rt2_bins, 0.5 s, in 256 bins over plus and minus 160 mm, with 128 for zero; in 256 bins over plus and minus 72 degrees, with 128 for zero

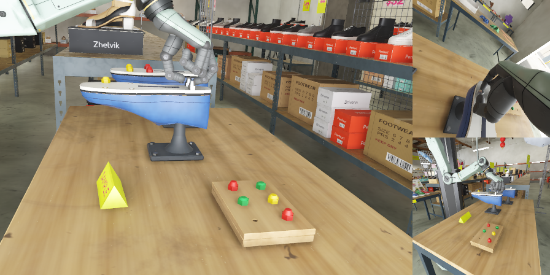R 212 530 160, 0 -1 -100, 62 78 -1, 7, tips 23 38 128, 24 74 132, 8 54 76, -13 51 67. Base. Camera 932 64 297, -77 56 -29, 57 82 6

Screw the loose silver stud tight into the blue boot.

0 128 130 128 129 128 192 238 127 128 129 128 128 127 128 127 137 128 126 136 128 128 128
